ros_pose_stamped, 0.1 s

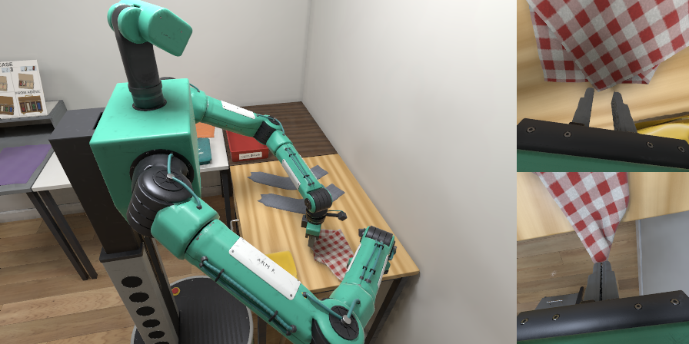R 605 -259 868, -1 -1 -100, 100 0 -1, 1. L 519 -37 838, 0 1 -100, -45 -89 -1, 26. Base. Camera 188 -718 1739, 15 77 -62, 98 -19 -1
right_pose: {position: {x: 0.6054, y: -0.2588, z: 0.8684}, orientation: {x: 0.708, y: 0.706, z: -0.008, w: 0.001}}
right_gripper: {position: 0.0008}
left_pose: {position: {x: 0.5193, y: -0.0369, z: 0.8378}, orientation: {x: -0.973, y: 0.232, z: 0.002, w: 0.004}}
left_gripper: {position: 0.0264}
base: {forward: 0.0000, left: 0.0000, turn_left: 0.000}

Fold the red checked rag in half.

right_pose: {position: {x: 0.6056, y: -0.2591, z: 0.8684}, orientation: {x: 0.708, y: 0.706, z: -0.008, w: 0.001}}
right_gripper: {position: 0.0000}
left_pose: {position: {x: 0.5184, y: -0.0364, z: 0.8359}, orientation: {x: -0.985, y: 0.172, z: -0.001, w: 0.007}}
base: {forward: 0.0001, left: 0.0000, turn_left: 0.000}
